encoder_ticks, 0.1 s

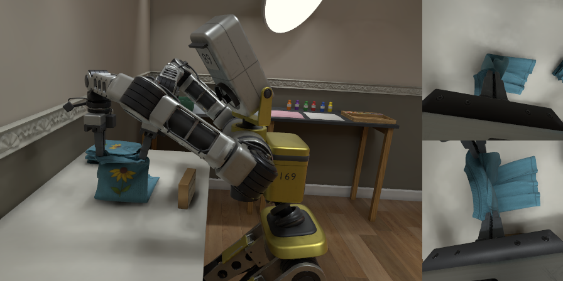R joints 128 18 -95 113 -70 84 -86, 346 -7 929, 28 0 -96, -1 -100 0, 3. L joints 123 3 -110 66 -53 89 53, 475 -11 930, 0 0 -100, -6 -100 0, 4. Torso joints 218. Base. Camera 163 977 1255, -1 -96 -27, -100 0 6
3508,2252,971,3332,1255,3005,1066,3,3452,2086,795,2802,1450,3061,2652,4,218,0,0,2048

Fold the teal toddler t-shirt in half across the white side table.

3516,2247,971,3342,1247,3004,1081,0,3447,2086,810,2803,1449,3074,2595,0,219,0,0,2048
